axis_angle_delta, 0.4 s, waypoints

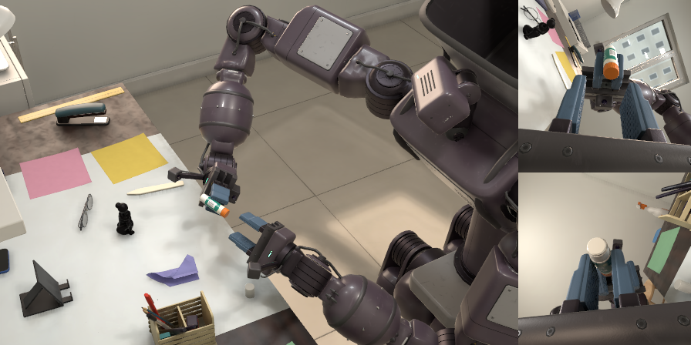R 674 -230 164, 44 86 25, 48 0 -88, 17. L 653 -155 145, 41 -89 21, -54 -5 84, 40. Camera 1140 818 1198, -37 -68 -64, -88 48 -1

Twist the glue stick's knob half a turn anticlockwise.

right position: 0.0 0.0 0.0; gripper: 0.9
left position: -0.1 -0.4 0.6; rotation: -0.81 0.56 0.17 4.8
